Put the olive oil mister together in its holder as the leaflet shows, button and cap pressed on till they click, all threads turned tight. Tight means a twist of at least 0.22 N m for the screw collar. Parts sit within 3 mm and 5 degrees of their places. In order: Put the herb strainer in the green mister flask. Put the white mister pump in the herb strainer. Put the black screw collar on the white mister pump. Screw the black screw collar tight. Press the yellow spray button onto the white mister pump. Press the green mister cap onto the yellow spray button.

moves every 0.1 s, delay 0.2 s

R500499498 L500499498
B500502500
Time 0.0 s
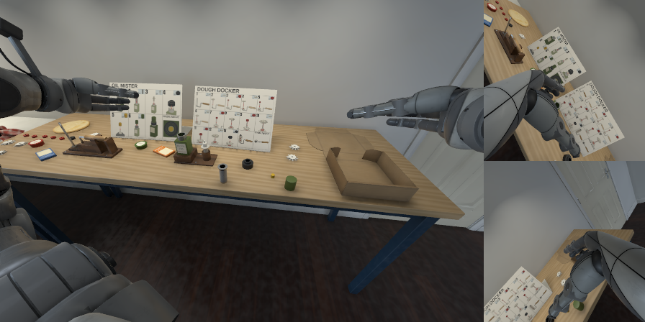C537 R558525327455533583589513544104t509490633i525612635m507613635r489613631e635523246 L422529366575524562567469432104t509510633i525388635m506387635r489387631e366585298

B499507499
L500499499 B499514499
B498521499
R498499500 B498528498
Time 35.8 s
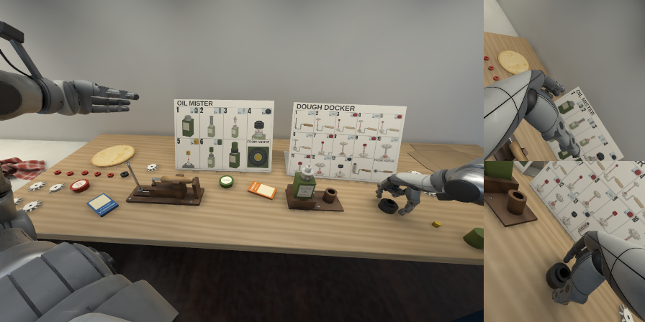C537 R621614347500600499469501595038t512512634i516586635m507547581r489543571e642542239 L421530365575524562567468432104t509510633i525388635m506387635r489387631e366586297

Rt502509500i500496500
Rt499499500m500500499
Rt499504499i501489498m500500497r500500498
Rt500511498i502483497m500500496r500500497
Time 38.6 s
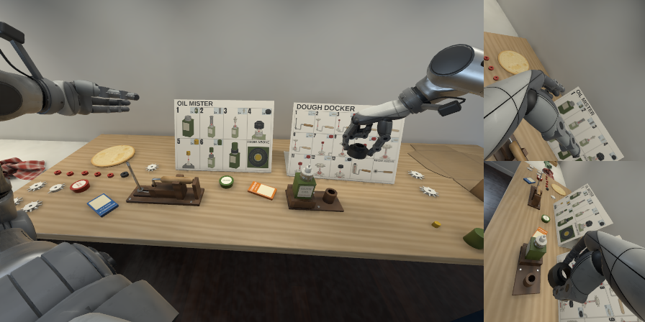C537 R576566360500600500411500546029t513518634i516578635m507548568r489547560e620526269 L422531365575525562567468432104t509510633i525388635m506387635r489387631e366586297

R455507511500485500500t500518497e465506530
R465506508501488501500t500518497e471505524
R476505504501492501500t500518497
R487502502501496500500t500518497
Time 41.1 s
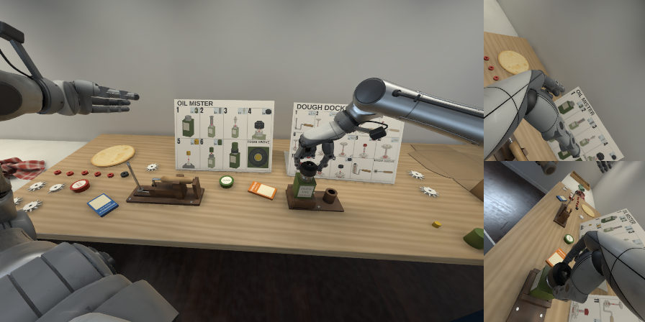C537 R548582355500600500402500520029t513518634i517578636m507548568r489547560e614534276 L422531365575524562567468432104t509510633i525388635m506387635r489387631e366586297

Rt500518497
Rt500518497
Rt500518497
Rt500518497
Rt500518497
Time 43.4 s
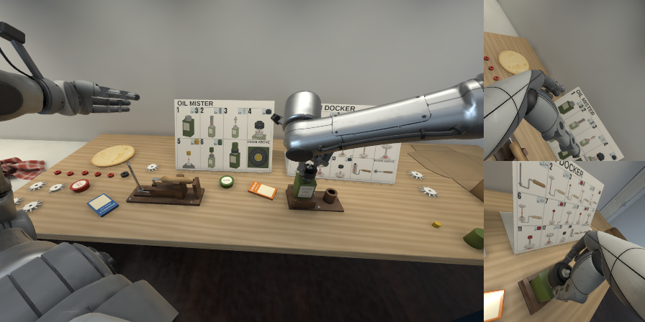C537 R550583356499600501591501541029t513518634i517578636m507548568r489547560e590507283 L422531365574525562567468432104t509510633i525388635m506387635r489387631e366586297

R500501497499556498500t501518497e436497514
R500500497499556499500t501518498e436503514
R499499498500545499500t500509499i500491498
R499500499500523500500t500501500i500501500e478512507
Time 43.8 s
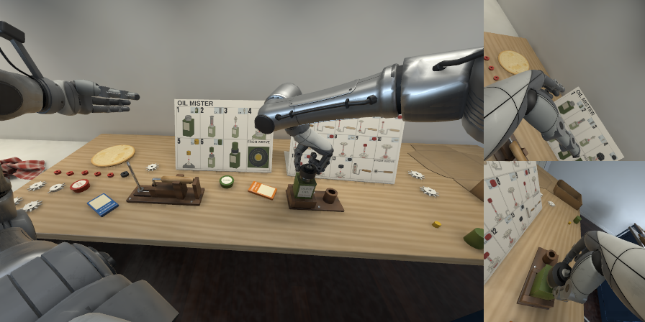C537 R550584356500600500589500454030t513517634i517577635m507548568r489547560e563506291 L422531365574524562567468433104t509510633i525388635m506387635r489387631e366586297

R500500498500507500500t500499500
Ri501500500
Rt500499500
Rt500499500i500501500
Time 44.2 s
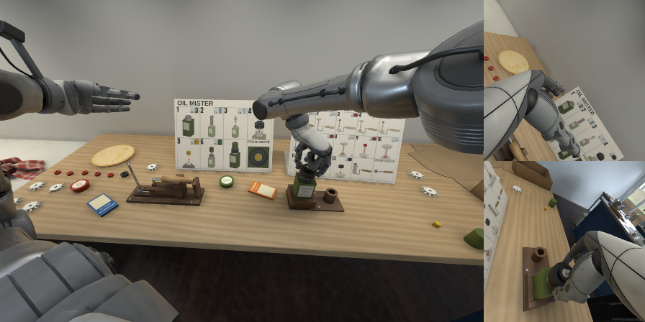C537 R550583356500600500577500436032t513516634i517579636m507548568r489547560e558508292 L422531365575525562567468432104t509510633i525388635m506387635r489387631e366586297

Rt500496500i500505500m500500501
Ri499509500m500499506r500498505
Rt500498500i499507500
R501499498500499500500t500501500i499503500m500500507r500499506
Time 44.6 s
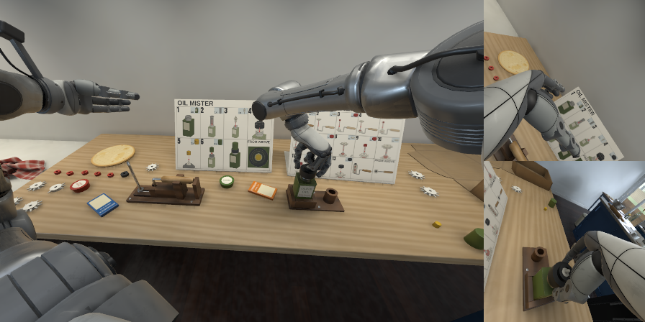C537 R550584356500600500577500436036t512513634i517583636m507548569r489547560e558508292 L422531365575524562567468432104t509510633i525388635m506387635r489387631e366586297

R501499499500482500500m500500506r500499506
R501499499500460500500m500500505r500499505
R500499498500447500500r500499504
R500498498500444500500r500499502e528473481
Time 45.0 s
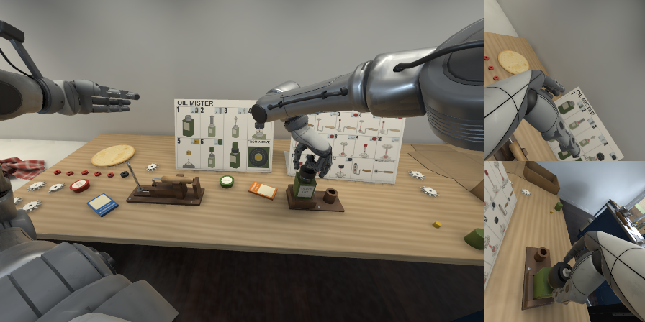C537 R550584356501600500591499459038t512514634i516588636m507547579r489544569e561504290 L422531365575524562567468432104t509510633i525388635m506387635r489387631e366586297

R500499499500443501500m500500501
R499499499500443501500
R499499498501443501500e547489478 L501499499
R500499498501444501500
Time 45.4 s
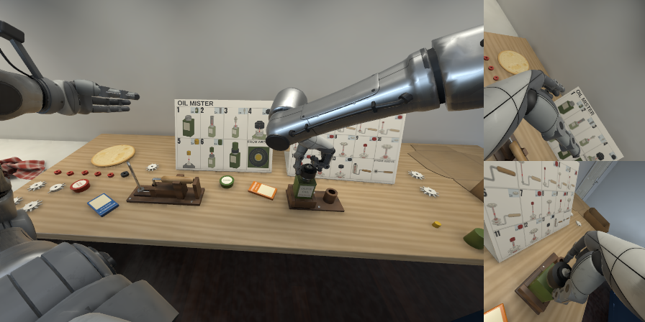C537 R550584356501600499596499528038t513514634i516588636m507547580r489543571e571496284 L422531365575524562566468432104t509510633i525388635m506387635r489387631e366586297

R499499497500444502500e553504477
R500499497500443502500
R500499498500443502500e548513477
R501499498500444502500
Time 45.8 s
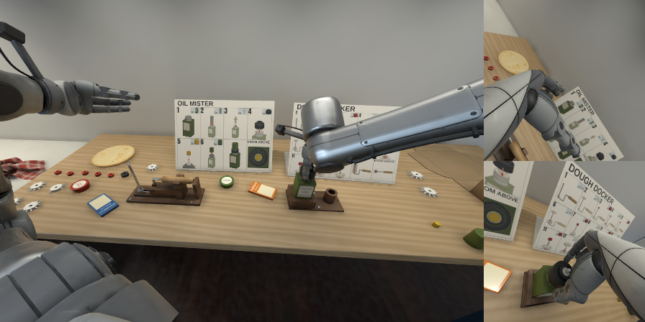C537 R549584356501600499545500589038t513514634i516588636m507547580r489543571e590494275 L422531365575524562566468432104t509510633i525388635m506387635r489387631e366586297

R501499498501450502500e520502485
R501498498501459502500
R501498499501465501500
R500498500500465501500e518525503
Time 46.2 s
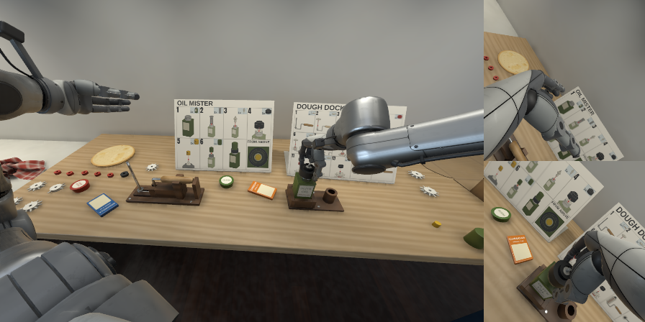C537 R548584355501600499466501594038t513514634i516588636m507547580r489543571e605496267 L422530365575524562567468432104t509510633i525388635m506387635r489387631e366586297

R500498499500464501500e535557508
R502500497499463501500e536576511
R503500498499458501500
R502499498499451501500
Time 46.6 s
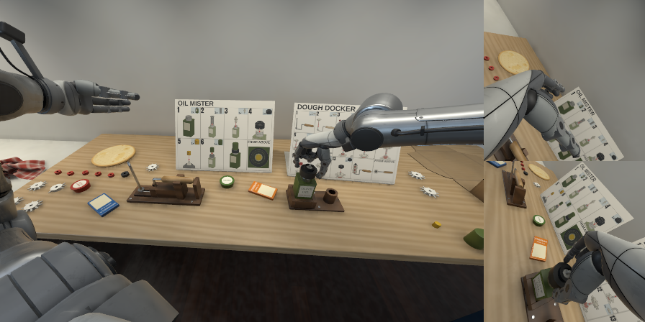C537 R548584356501600500425501566038t513514634i516588636m507547580r489543571e615514269 L422531365575525562567468432104t509510633i525388635m506387635r489387631e366586297

R499498498500445500500t500501500i500497500
R499499497499443500500t501504500i500493500
R500500497499455500500t501508500i500490500
R501500498499477500500t501509500i500489500
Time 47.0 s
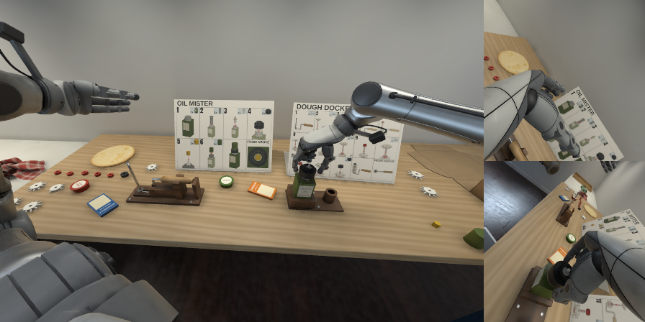C537 R549584355501600501400500507037t513514634i516586636m507547580r489543571e613531276 L422531365575524562567468432104t509510633i525388635m506387635r489387631e366586297

Rt499497500i500494500
Rt500502499i501493498m500500499r500500499
R501500498499501499500t500510498i502488497m500500497r500500497
Rt501518497i502484496m500500496r500500497
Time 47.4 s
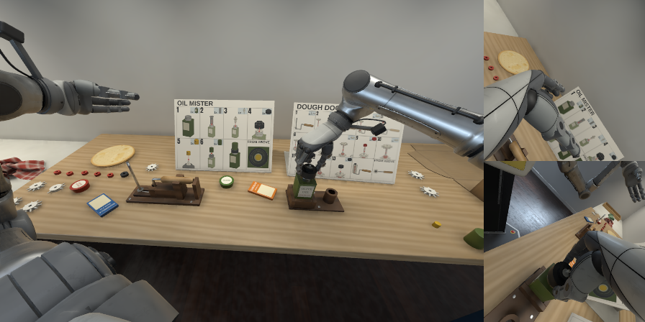C537 R549584355500600501403500477031t513516634i516579636m507547580r489543571e605536284 L422531365575524562567468432104t509510633i525388635m506387635r489387631e366586297

R500499499500513499500t501518497i502485497r500500497e508494494
R500499499500534499500t501519497i502483496m500500497r500500497
R501499498501550500500t501518497m500500497r500500497e534477469
R502499498501555500500t501518497m500500497r500500497
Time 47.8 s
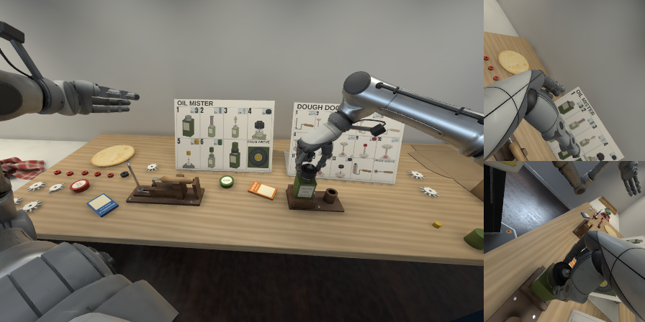C537 R549584355501600499400501499029t513518634i517578635m507547576r489543567e610534280 L422531365575524562566468432104t509510633i525388635m506387635r489387631e366586297

R501499498501551501500t501518497m500500497r500501497e514455473
R499500499502545501500t501518497m500500497r500501497e499447480
R500500499502541500500t501518497m500500497r500501497
R500499498501539500500t501518497m500500497e482454492
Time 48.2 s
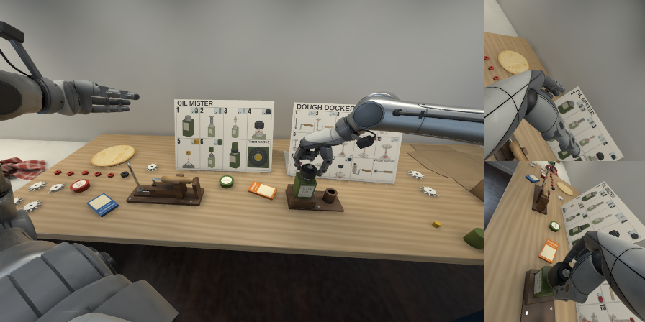C537 R549584356501600499420501559028t513518634i517578635m507547572r489544564e616522271 L422530365575524562567468432104t509510633i525388635m506387635r489387631e366586297

R501499497501539500500t501518497m500501498r500501498e481466497
R501500498501539500500t501518497m500501498r500502499
R501500498501543500500t501518497
R500500499501550500500t501518497e477494516
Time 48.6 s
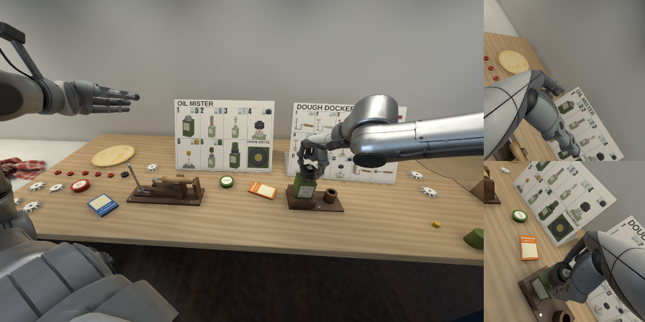C537 R549584356501600499464501593029t513518634i517578635m507548569r489545561e611503267 L422531365575524562567468432104t509510633i525388635m506387635r489387631e366586297

R500500499501555499500t501517497
R500500499500556499500t501517497e454488525
R500500499500556499500t501517497
R501499498500557498500t501518497e445494526
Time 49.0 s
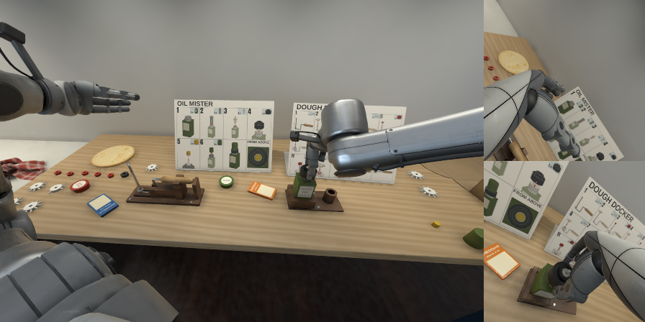C537 R549584356499600499535501594029t513518634i517578635m507548568r489547560e602500272 L422531365575525562567468432104t509510633i525388635m506387635r489387631e366586297

R501499498500557498500t502518497
R501499498500557498500t502518497
R500499498499556498500t502517497e450514524
R500499498499556499500t502517497
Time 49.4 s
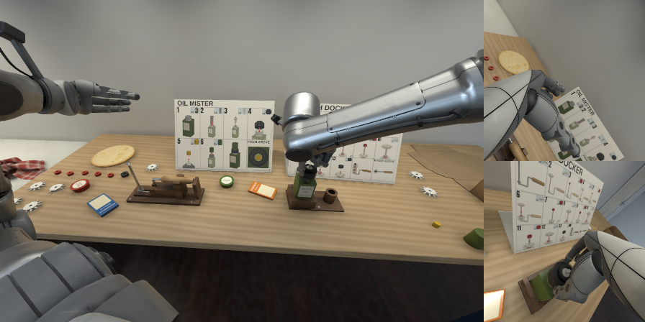C537 R550584356499600500595501530029t513518634i517578635m507548568r489547560e579499284 L422531365574524562567468433104t509510633i525388635m506387635r489387631e366586297

R500499497500557499500t502517497
R501500497499556498500t502517498i502484497e457526518
R500499497499542499500t501508499i501492499e463519513
R499499498500521499500t500501500i500501500
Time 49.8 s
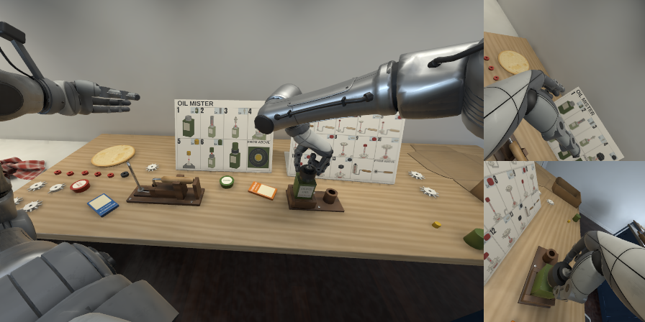C537 R550584356499600500587500452029t513518634i517577635m507548568r489547560e562507291 L422531365574525562567468432104t509510633i525388635m506387635r489387631e366586297

Rt500499500
Ri500500499
Rt500499500i500501500
Rt500499500
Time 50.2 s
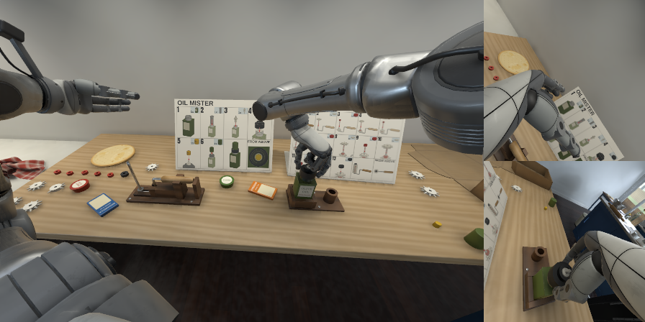C537 R550584355500600500577500436032t513516634i517580635m507548568r489547560e558508292 L422530365575524562567468432104t509510633i525388635m506387635r489387631e366586297

Rt499495500i499506501m500500501r500499501
R501499498500495500500t499496500i499506500m500499506r500498505
R501499499500476500500t500498500i500505500r500499506
R500499499500456500500t500501500m500500507r500499506
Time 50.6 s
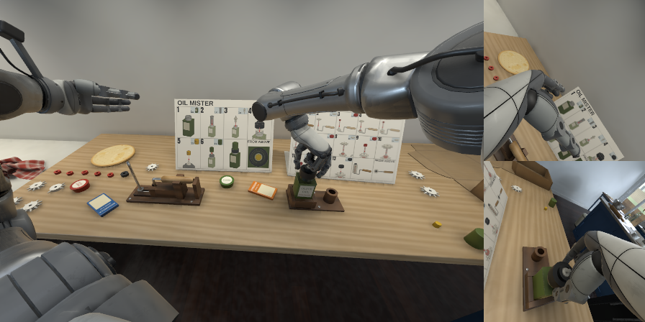C537 R550584355500600500579500438038t512512634i516585636m507548570r489545562e558508292 L422530365575524562567468432104t509510633i525388635m506387635r489387631e366586297

R500498498500445500500t500502500i500501500m500500506r500499505e524471483
R500498498500443501500m500500506r500499504
R500499499500443501500r500499503
R499499499501443501500e542485479
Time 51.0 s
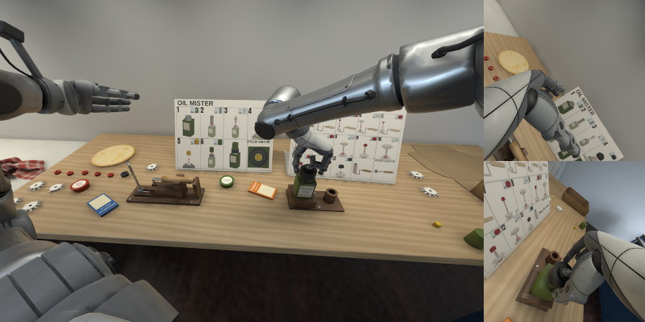C537 R550584356501600499600499494038t513513634i516587635m507547578r490544569e565501288 L422531365575524562566468432104t509510633i525388635m506387635r489387631e366586297

R499499498501443501500
R499498497501443501500e551498477
R500499497500444502500
R500499498500444502500e552512477
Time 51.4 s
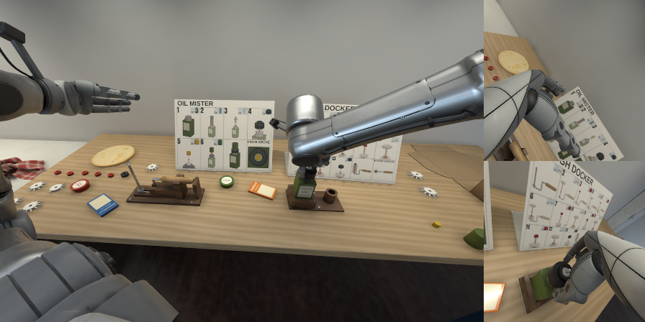C537 R549584356502600499565499576037t513514634i516587635m507547580r490543571e587493277 L422531365575524562566468432104t509510633i525388635m506387635r489387631e366586297

R500499498500444502500
R500499498500445502500e534510482
R501499498501453502500e514498487
R501499498501462502500
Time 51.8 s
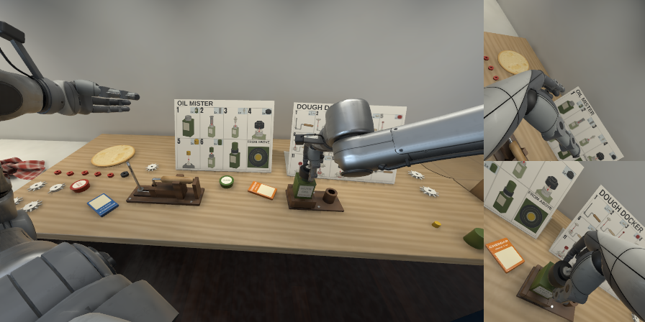C537 R548585356502600498491502600037t513514634i516587635m507547580r490543571e604497269 L422531365575524562566468432104t509510633i525388635m506387635r489387631e366586297

R501498499501467501500e502501499
R500497500500467501500e522531504
R501499499500465501500e536561508
R502500497499463501500e534575511
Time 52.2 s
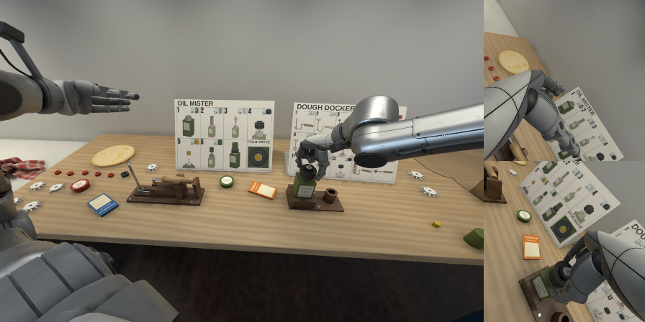C537 R549584356502600500443501582037t513514634i516587635m507547580r490543571e608500267 L422531365575524562566468432104t509510633i525388635m506387635r489387631e366586297

R503499497499458501500
R501499498499451500500t500498500
R499499498499445500500t500502500i500496500
R499499498499443500500t501505500i500493500
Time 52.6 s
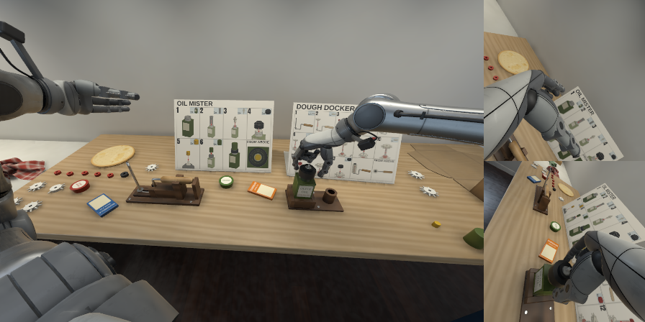C537 R549584355501600500406501535038t513514634i516587635m507547580r490543571e615527273 L422531365575525562567469432104t509510633i525388635m506387635r489387631e365586297

R500500498499457501500t501509500i500490500
R501500498499480500500t501509500
Rt499499500i500498500
Rt500505499i502491498m500500499r500500499
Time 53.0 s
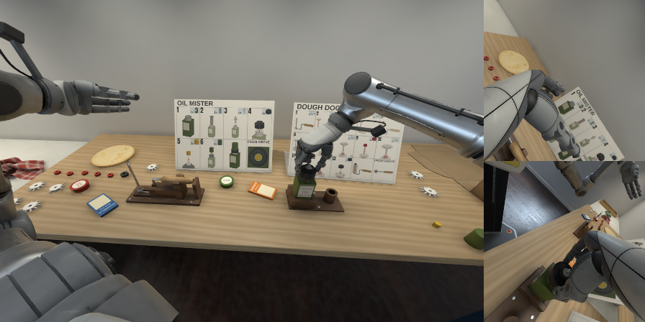C537 R549584355499600501402499478031t513518634i516581636m507547580r490543571e606536283 L422531365575525562567468433104t509510633i525388635m506387635r489387631e366586296

Rt500511498i502484497m500500496r500500497
Rt501516497i502483496
R500500499500515500500t501516498i502484497m500500497r500500497e510494493
R500500499500537499500t501518497i502482496m500500497r500500497
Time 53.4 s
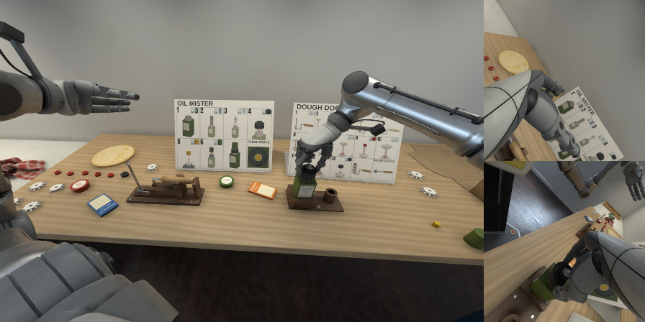C537 R549584355500600500403500477030t513518634i516580635m507547577r490543569e605536284 L422531365575524562567468432104t509510633i525388635m506387635r489387631e366586297

R501499498500551500500t501517497m500500497r500500497e533475469
R502499498501554500500t501517497m500500497r500500497
R501500498501551500500t501517497m500500497r500501497
R499500499502545501500t501517497m500500497r500501497e498447480
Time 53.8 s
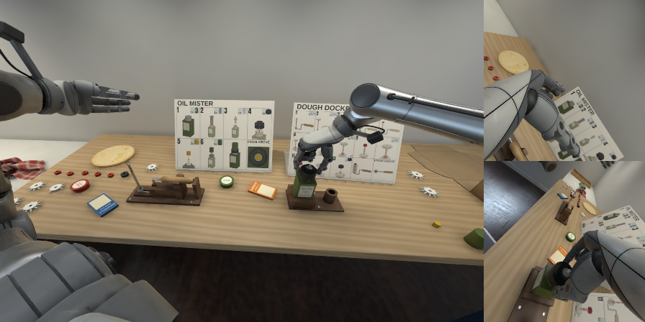C537 R549584355501600499404502529029t513518634i516579635m507547574r490543565e613530276 L422531365575524562566468432104t509510633i525388635m506387635r489387631e366586297

R500500499502541501500t501517497m500500497
R501500498501539500500t501517497m500500497r500501498e485459492
R501500497501539500500t501517497m500501498e497491498
R501500498501539500500t501517497r499501499e501508504
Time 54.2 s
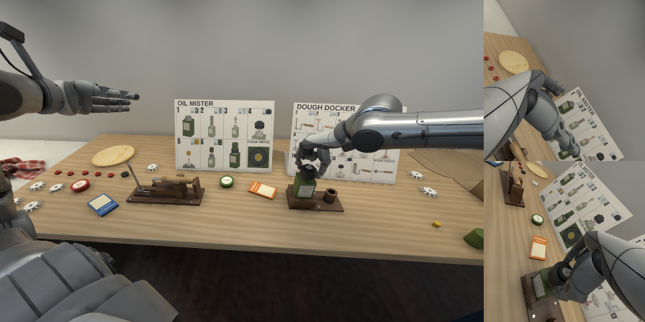C537 R549584356501600499447501585029t513518634i516579635m507548569r490545562e613506267 L422531365575524562567468432104t509510633i525388635m506387635r489387631e366586297

R502500499501544500500t501517497m500501499r499502499
R500500499501551500500t501517497
R499500499501555499500t501517497e467493524
R499500499500556499500t501517497
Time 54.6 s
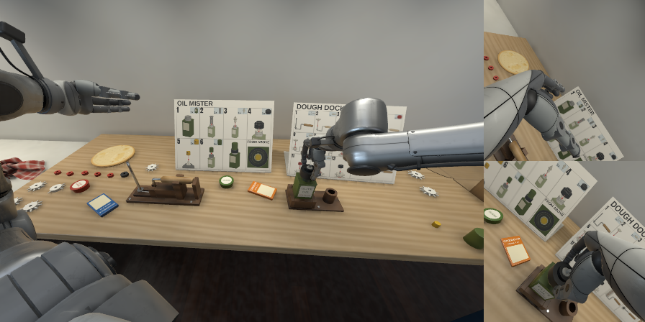C537 R549584356499600499507501600030t513518634i517579635m507549568r489547560e610508270 L422531365575525562567468432104t509510633i525388635m506387635r489387631e366586297

R501500499500556499500t501517497e450490528
R501500498500557498500t501517497
R501500498500557498500t501517497e445498527
R501500498499557498500t501517497e444501525
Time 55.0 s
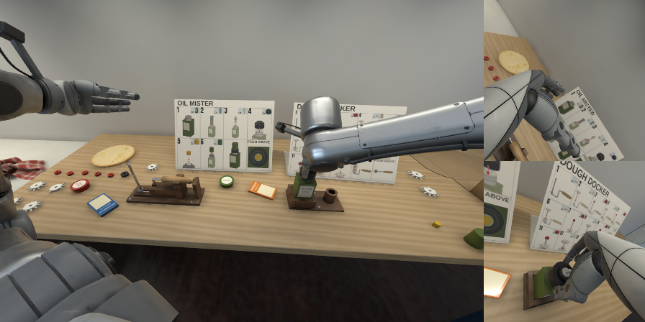C537 R549584356499600500570501572030t513518634i517579635m507549568r489547560e598505278 L422531365574524562567468432104t509510633i525388635m506387635r489387631e366586297

R501500498499557498500t501518497
R501500497500557498500t501518497e452514521
R501500497499556498500t501518497e447511517
R501500497499555499500t501516497i501485497e445511515
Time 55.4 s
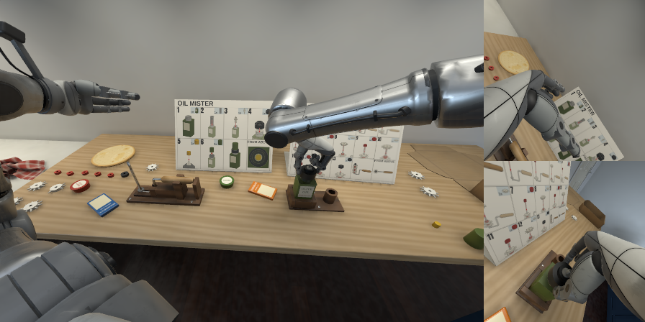C537 R550585356499600500599501488030t513518634i517579635m507549568r489547560e573506289 L422531365574525562567468433104t509510633i525388635m506387635r489387631e366586297

R499499498500541499500t501508499i501494499
R499499498500519499500t500501500i500501500
Rt500499500
Ri499500500
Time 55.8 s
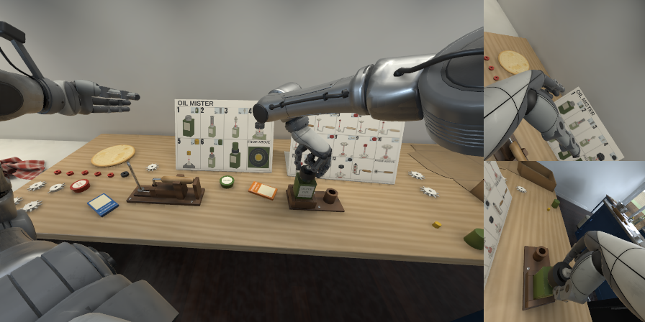C537 R550585355500600500577500437031t513517634i517580635m507549568r489547560e560509292 L422531365575525562567468432104t509510633i525388635m506387635r489387631e366586297

Rt500499500i500501500
Rt500499500i500502500
Rt499496500i500504500
R501499499500494500500e495497499
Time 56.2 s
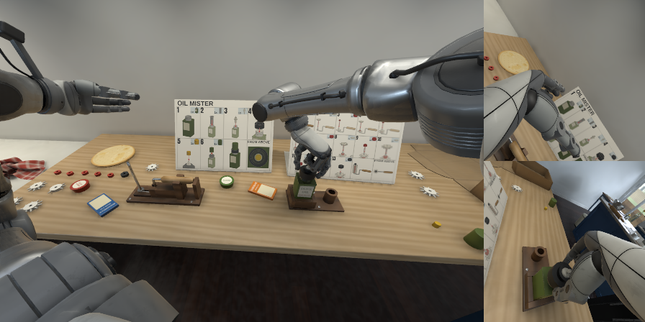C537 R550585355500600500577499437034t513515634i516581635m507549568r489547560e559510293 L422531365575524562567468432104t509510633i525388635m506387635r489387631e366586297

R501499499500474500500t500499500i500504500m500499505r500498504e501482491
R501498499501454500500t500501500i500503500m500499506r500499505
R500498498501445500500t500502500i500503500m500500506r500499506
R500498498500443501500m500500506r500499506e531474481
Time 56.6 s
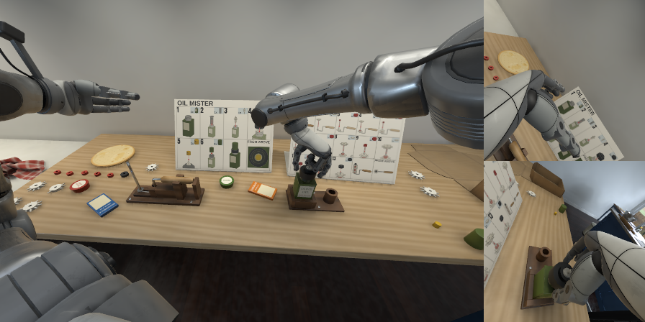C537 R550585356500600499590499457038t512512634i516585635m507548570r489546562e559506291 L422531365575524562567468432104t509510633i525388635m506387635r489387631e366586297

R499499499500443501500m500500506
R499499499500443501500m500499505r501498504
R499499498501443501500e549492478
R500499497501443501500
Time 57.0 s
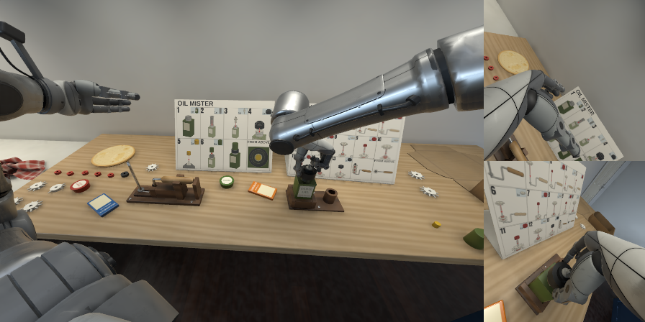C537 R549585356501600499589500545038t513514634i516588635m507547579r489544570e576494281 L422531365575524562566468432104t509510633i525388635m506387635r489387631e366586297

R499499497501443501500e553506477
R500499497500443502500
R500499497500443502500e545513478
R501499498500446502500
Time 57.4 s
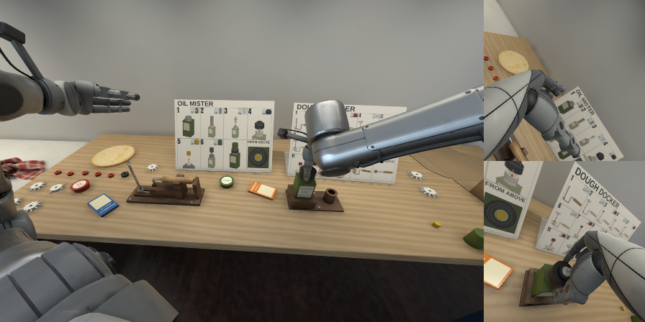C537 R549585356502600499528501596037t513514634i516588635m507547580r490543571e597495272 L422531365575524562566468432104t509510633i525388635m506387635r489387631e366586297

R501498498500454502500
R501497499501462502500
R500498499501467501500e505505500
R500498499501467501500e521531504
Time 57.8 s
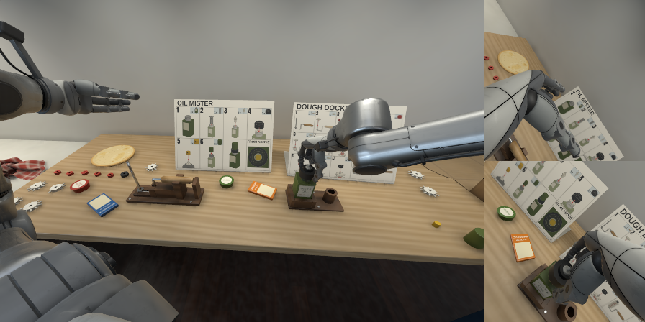C537 R548585355501600499468502595037t513514634i516588635m507547580r490543571e605497267 L422530365575524562567468432104t509510633i525388635m506387635r489387631e366586297

R500499499500465501500e534560508
R502500498499463501500e532576512
R503499498499458501500
R502499497499450500500t500499500i500499500
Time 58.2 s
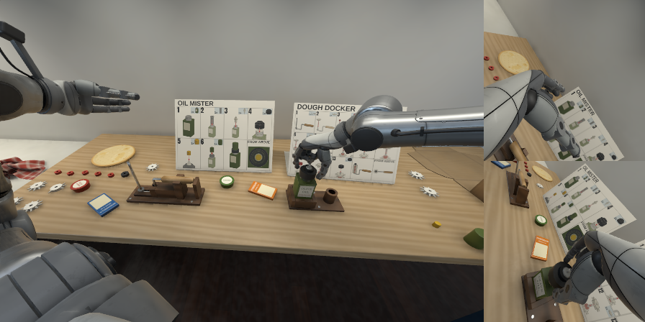C537 R548585356501600500427501568037t513514634i516588635m507547580r490543571e613508268 L422531365575524562567468432104t509510633i525388635m506387635r489387631e366586297

R499499497499444500500t500502500i500496500
R499499498499443500500t501506500i500492500
R500499498499460501500t501509500i500490500e465515529
R501499498499482500500t501509500i500490500
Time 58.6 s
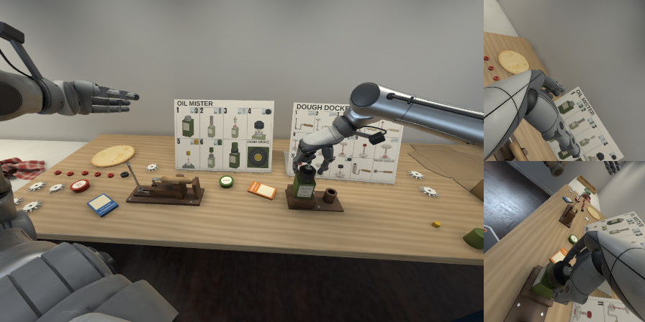C537 R549585355500600501400500493033t513516634i516583635m507547580r490543571e609535281 L422531365575524562567468432104t509510633i525388635m506387635r489387631e366586297

R502499497t499498500i500499500
Rt500504500i502493499m500500499r500501499
R501500498499501499500t500511498i502486497m500500496r500500497
R500500499499502499500t501516497i502483496r500500497
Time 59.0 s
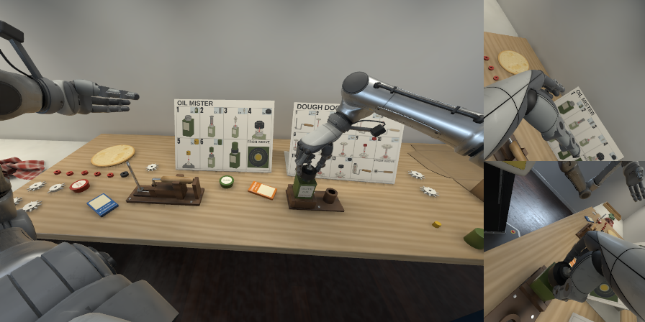C537 R549585355500600500403500477030t513518634i516581636m507547580r490543571e605535284 L422530365575524562567468432104t509510633i525388635m506387635r489387631e366586297

R500499499500517500500t501515498i502484497m500500496r500500497
R501499499501538500500t501518497i502482497m500500497r500500497
R502499498501551500500t501518497m500500497r500500497e534476468
R501499498501555500500t501517497m500500497r500500497
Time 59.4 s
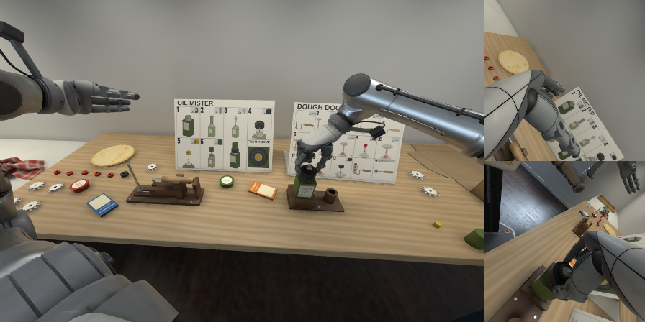C537 R549585355501600499400501502028t513519634i517579635m507547575r490544567e611534279 L422531365575524562566468432104t509510633i525388635m506387635r489387631e366586297

R500500499501551500500t501516497i502481496m500500497r500501497e510452475
R500500499501544501500t501516497m500500497r500501497e496446481
R501499499501540500500t501517497m500500497
R501499498501539500500t501517497m500501497r500501498e479453493
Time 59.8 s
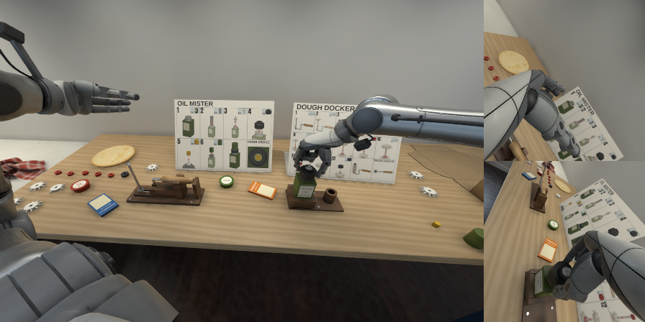C537 R548585356501600499422502562028t513519634i517579636m507547571r490544563e616521271 L422531365575524562567468432104t509510633i525388635m506387635r489387631e366586297

R501500497501538500500t501517497
R501500497501538500500t501517497m500501499r499501499
R501500499501543500500t501517497r499502499
R501500499501550500500t501517497e476495517
